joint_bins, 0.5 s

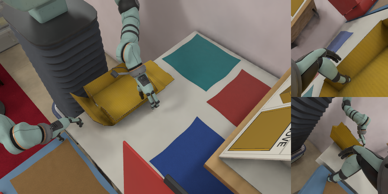R joints 47 60 -72 74 -59 61 64, 442 -257 27, 0 19 -98, 2 98 19, 66, tips 12 0 105, 18 78 106, 3 78 105. L joints 37 10 -39 77 16 -71 67, 557 27 38, 17 -2 -98, -98 10 -17, 56, tips 13 -6 105, 18 -73 105, 3 -75 105. Torso joints 314. Base. Camera 915 -334 780, -42 41 -81, 71 71 -1

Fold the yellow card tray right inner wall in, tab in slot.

128 129 128 129 128 128 128 208 128 128 128 128 128 128 128 128 128 152 129 130 112 191 81 137 167 128 131 128 129 127 128 128 129 128 127 128 128 128
